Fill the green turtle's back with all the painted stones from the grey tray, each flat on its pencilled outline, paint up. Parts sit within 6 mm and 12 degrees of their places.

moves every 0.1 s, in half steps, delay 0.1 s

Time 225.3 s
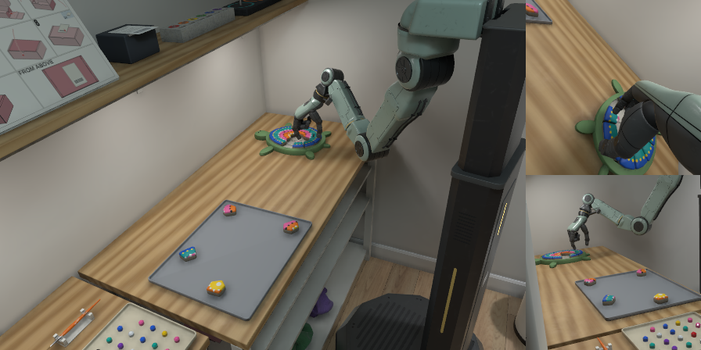C532 R532700636509600499401509515041t520515648i520597650m508553589r486549579e584680563

R450500384499464508500
R450500384497464508500
R452500384497464508500
R452500384497464506500
R451500386497464506500
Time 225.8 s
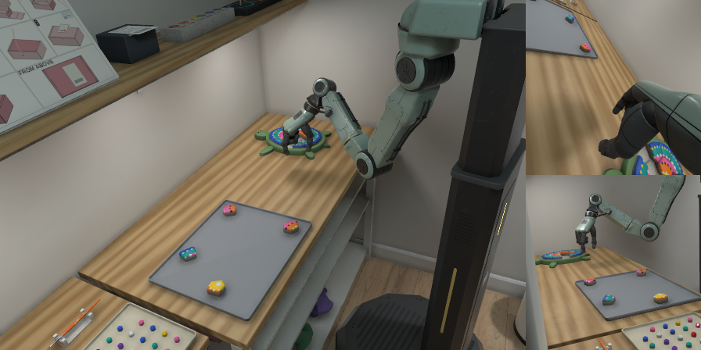C532 R519700604502600501402502481042t520515648i520597650m508553589r486549579e582686549

R451502386495464507500
R450502384495464507500
R450502384496464504500
R450502384496464504500
R449502386494464505500
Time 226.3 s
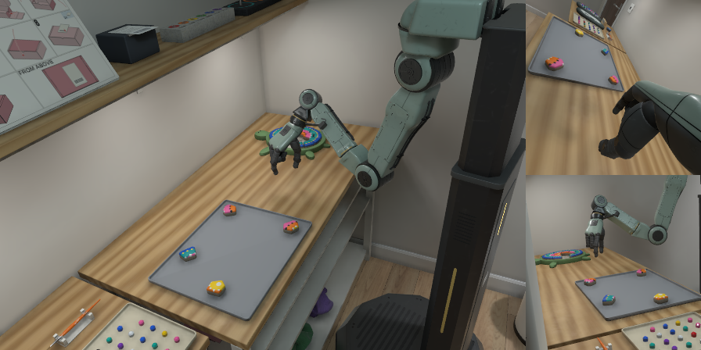C532 R506700573498600499414498449042t520515648i520597650m508553589r486549579e579689538

R449504386494464503500
R451506386496464502500
R451504386496464502500
R450504384496464502500
R448504384496464502500
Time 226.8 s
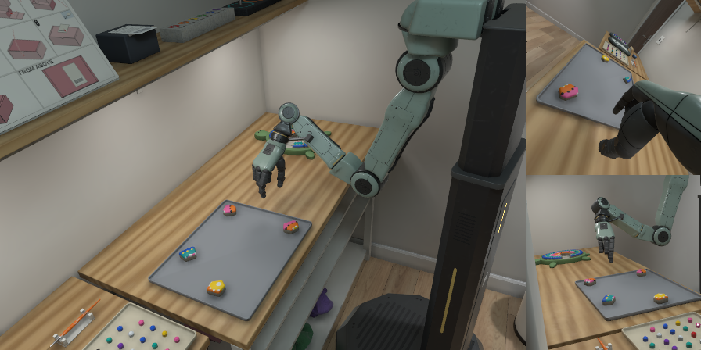C532 R492701541497600496436495423042t520515648i520597650m508553589r486549579e572688532

R448506384496464502500
R448506384498466502500
R448506384498466502500
R448506384498464500500
R448506384498464500500
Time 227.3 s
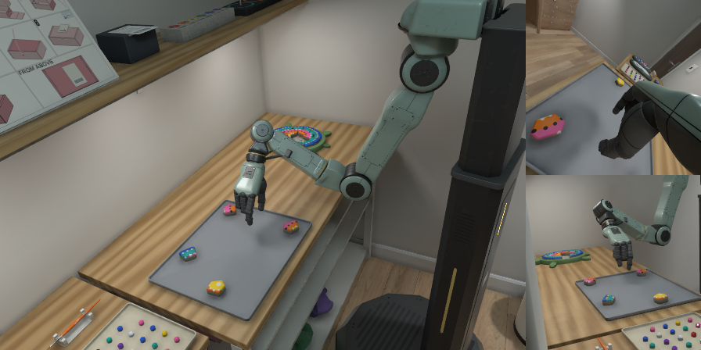C532 R479702510498600495465494406042t520515648i520597650m508553589r486549579e559684525

R448506384500464502500
R448508384500466502500
R448506382500466500500
R449504386502466502500
R451502390502466502500
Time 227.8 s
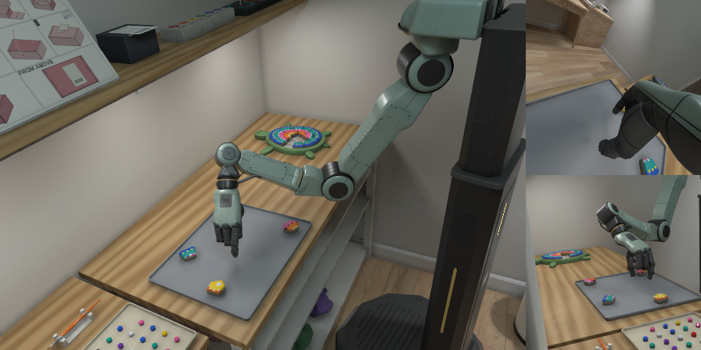C532 R465704478501600496498496400042t520515648i520597650m508553589r486549579e540673512

R458502402502470502500
R464502415502474502500
R471508434500482502500
R479512454500488502500
R490510477500492502500
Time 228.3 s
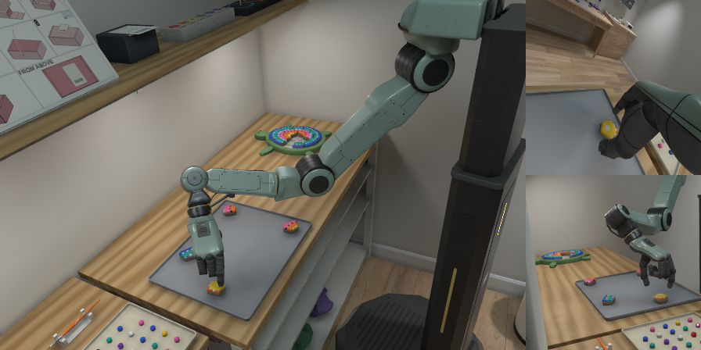C532 R456706455502600498522498403042t519515648i520597650m508553589r486549579e526658501

hold
hold
hold
hold
R498514500500502500500t500502500i500499500
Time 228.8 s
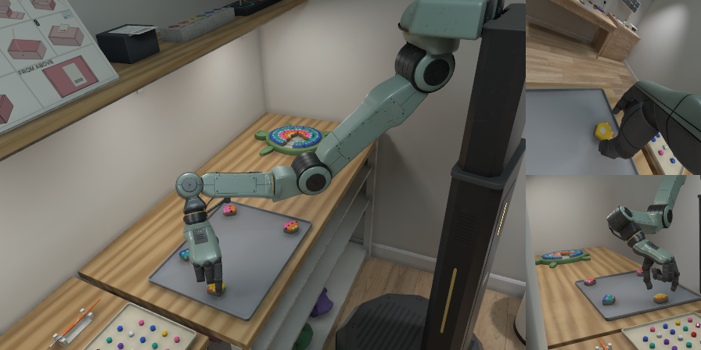C532 R455707454501600499525498403042t519515648i520597650m508553589r486549579e525658500

R496528500t500505500i500495500
R498534500t500505500
R500530500t500505500i500495500
R500522500t500504500i500495500
R500512500t500503500i500495500
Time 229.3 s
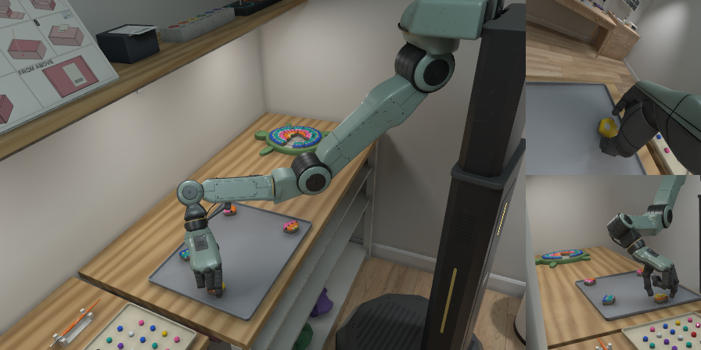C532 R454714454501600499524498403033t519520648i520592650m508553589r486549579e525658500

R500504500t500503500i500495500
Rt500503500i500495500
R500500500t500504500i500495500
Rt500504500i500498500
Ri500496499
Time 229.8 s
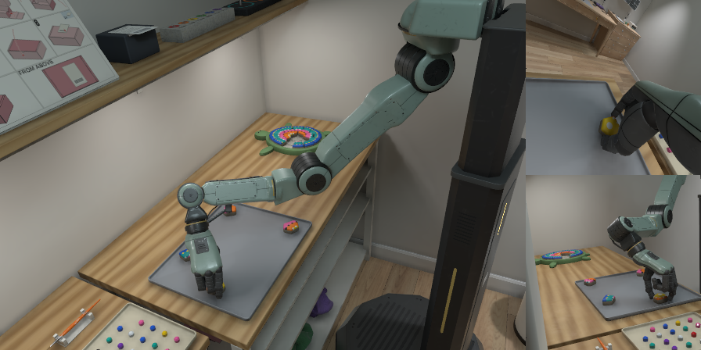C532 R454715454501600499524498403027t519524649i520586650m508553589r486549579e525658500

Rt501509499i501490498m500500497r500500497
Rt501514497i502484496m500500496
R500494500t501514497r500500496
R500484500t501516497i502484497m500500496r500500497
R500470500m500500496r500500497
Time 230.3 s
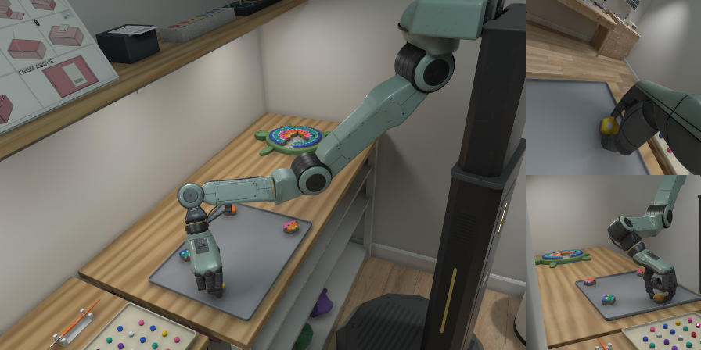C532 R454714454501600499524498403024t519525648i520584650m508553585r486549575e525658500

R502462504498502500500m500500496r500500497
R506458518498510500500t502516497m500500496r500501497
R511464535500518500500
R520472556498526500500m500500497r500501497
R525480572496534498500m500500497r500501497
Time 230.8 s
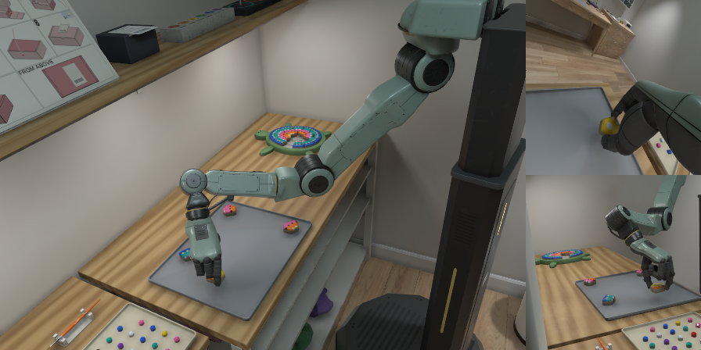C532 R456705459500600498514498401024t519525649i520584650m508553579r486550571e531665505

R528490586496542498500
R532496597496548498500m500501498r500501498
R535498607496552500500
R537496615496556500500
R542496618496558500500
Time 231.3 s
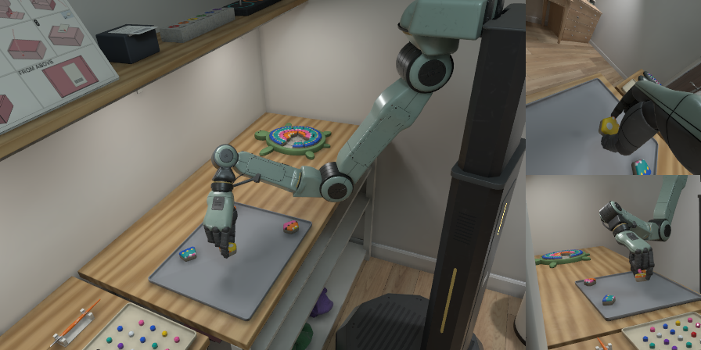C532 R464702485497600493470493405025t519525649i520584650m508554576r486551568e552681518

R542496620496558500500
R540496621496558500500
R538496621498560502500
R540498623498560502500
R540498621498560502500
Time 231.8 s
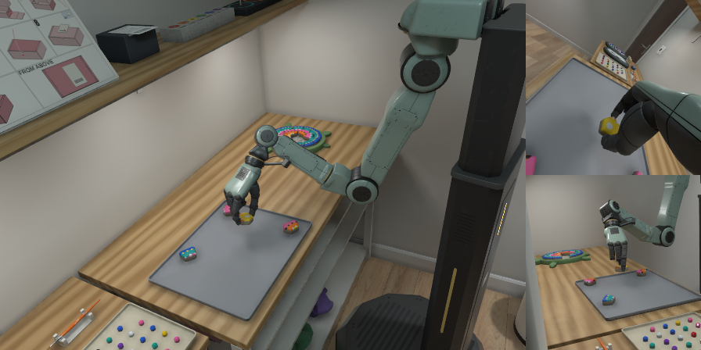C532 R475700518491599492424488436025t519525649i520584650m508554576r486551567e574689525

R540498619500560504500
R540500621500560504500
R540500621500560504500
R538500621502560504500
R538500621502560504500
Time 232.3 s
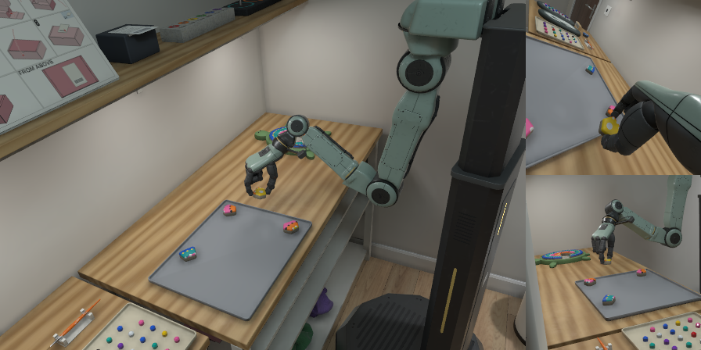C532 R486700551483599496402483488025t519525649i520584650m508554576r486551567e589692524

R540502621502560502500
R540502621502560504500
R538502619504560504500
R538502621504560504500
R536502621506560501500
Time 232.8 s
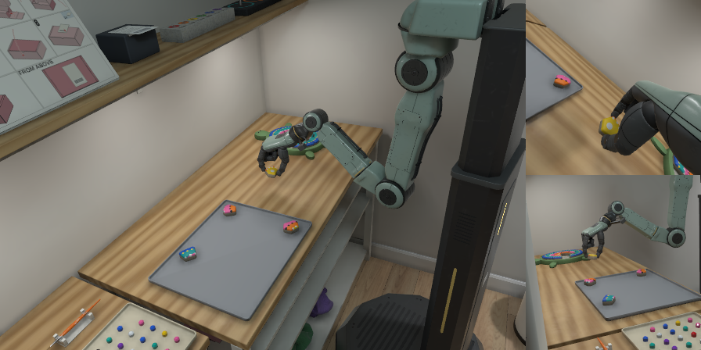C532 R497700584480598507412479542025t519525649i520584650m508554576r486551567e593693523

R536504621506560501500
R536504619506560501500
R538504619506562501500
R536504621508562501500
R534504621508560501500
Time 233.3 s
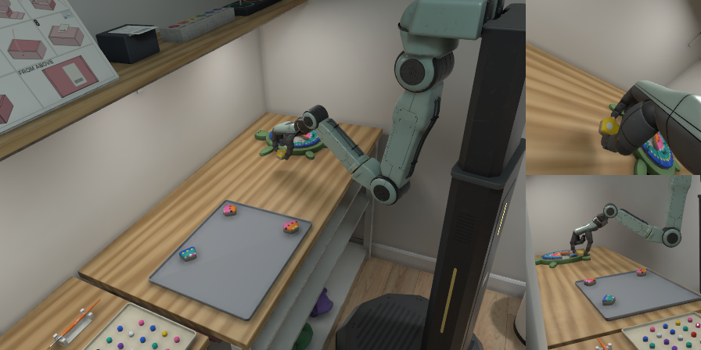C532 R507701617485597520449475582025t519525649i520584650m508554576r486551567e588692530

R534504621506560499500
R534504621508562499500
R534506621508562499500
R531506612508556497500
R527504596506548497500
